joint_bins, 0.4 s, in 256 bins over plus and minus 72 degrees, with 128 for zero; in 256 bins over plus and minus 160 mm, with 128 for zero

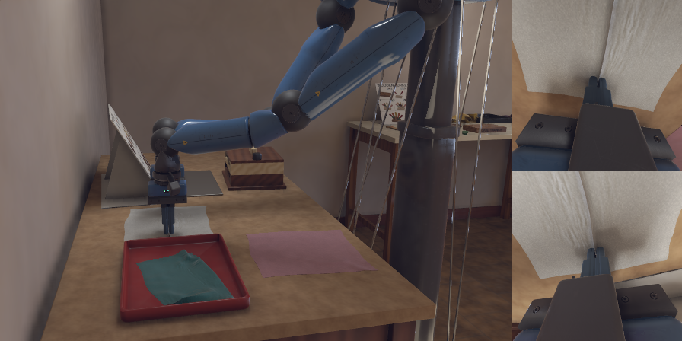R joints -1 25 69 0 -94 -82, 587 -207 13, 0 0 -100, 99 -12 0, 2. L joints -25 43 37 0 -81 -72, 609 -30 13, 1 0 -100, -99 12 -1, 2. Torso joints 716. Base. Camera 745 1163 460, -29 -93 -24, -96 29 1

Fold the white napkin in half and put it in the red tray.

128 127 133 128 124 128 0 128 125 136 128 123 127 0 128 128 128 128
